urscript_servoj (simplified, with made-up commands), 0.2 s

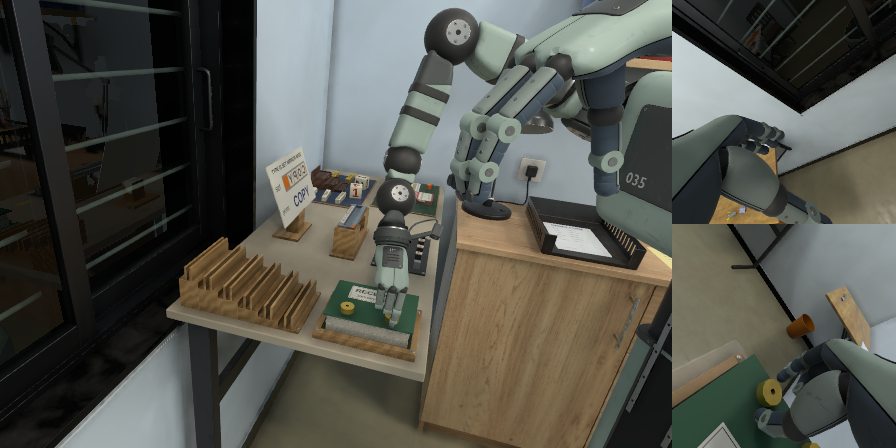R joints 115 14 6 107 -26 -5 -84, 439 -110 888, 1 0 -100, 23 97 0, 21, tips 12 16 104, 13 63 105, 6 36 62, -9 34 55. L joints 155 44 55 108 70 -14 -30, 492 241 1245, 0 0 -100, -100 0 0, 81, tips 13 10 103, 18 -89 104, 3 -89 105, -11 -90 102. Torso joints 805. Base. Camera 661 472 1315, -17 -90 -40, -98 15 8
right: servoj([2.0093, 0.2399, 0.1028, 1.8647, -0.4569, -0.0839, -1.4719])
right: rq_move(189)
right: set_thumb([0.012, 0.016, 0.104])
right: set_index([0.013, 0.063, 0.105])
right: set_middle([0.006, 0.036, 0.062])
right: set_ring([-0.009, 0.034, 0.055])
left: servoj([2.6979, 0.7763, 0.9641, 1.8836, 1.2241, -0.2421, -0.5241])
left: rq_move(0)
left: set_thumb([0.013, 0.010, 0.103])
left: set_index([0.018, -0.089, 0.104])
left: set_middle([0.003, -0.089, 0.105])
left: set_ring([-0.011, -0.090, 0.102])
set_torso([0.805])
set_base([0.000, 0.000, 0.0000])

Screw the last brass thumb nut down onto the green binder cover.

right: servoj([1.9485, 0.1435, 0.0607, 1.6287, -0.5656, -0.5130, -1.7392])
right: rq_move(188)
right: set_thumb([0.013, 0.016, 0.104])
right: set_index([0.013, 0.064, 0.105])
right: set_middle([0.006, 0.037, 0.061])
